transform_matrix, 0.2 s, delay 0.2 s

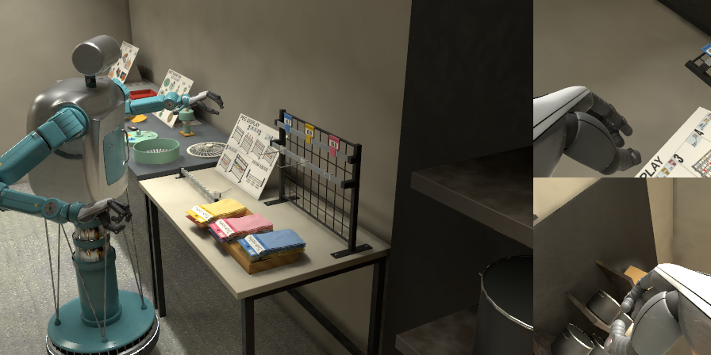R 378 -565 263, 81 -14 -57, 56 -10 82, 6, tips 18 32 107, 18 62 108, 6 43 74. L 448 476 331, 82 0 -58, -58 1 -82, 17, tips 15 -30 125, 21 -65 127, 4 -58 124. Base. Camera 940 -2001 1005, -10 92 -37, 99 11 0
right matrix: 0.172 0.562 0.809 0.378 0.985 -0.100 -0.140 -0.565 0.002 0.821 -0.571 0.263; gripper: 0.006; thumb: 0.018 0.032 0.107; index: 0.018 0.062 0.108; middle: 0.006 0.043 0.074
left matrix: -0.007 -0.575 0.818 0.448 -1.000 0.005 -0.004 0.476 -0.002 -0.818 -0.575 0.331; gripper: 0.017; thumb: 0.015 -0.030 0.125; index: 0.021 -0.065 0.127; middle: 0.004 -0.058 0.124
base: 0.000 0.000 0.000

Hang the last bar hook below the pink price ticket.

right matrix: 0.172 0.563 0.809 0.379 0.985 -0.100 -0.140 -0.565 0.002 0.821 -0.571 0.263; thumb: 0.018 0.031 0.107; index: 0.018 0.061 0.107
left matrix: -0.007 -0.576 0.818 0.448 -1.000 0.005 -0.005 0.476 -0.001 -0.818 -0.576 0.331; gripper: 0.071; thumb: 0.015 0.012 0.123; index: 0.016 -0.105 0.124; middle: 0.006 -0.043 0.075
